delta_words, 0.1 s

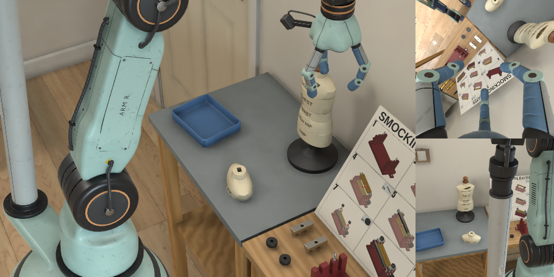R 205 801 1058, 0 100 -1, 77 0 64, 71, tips 0 -50 147, 35 20 147, -35 20 147. Base. Camera 1206, -3 67 75, 100 4 0

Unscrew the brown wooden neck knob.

R right 4 down 13 away 55 tipaway 1 cw 19 close 15t500511500i495497500m505497500
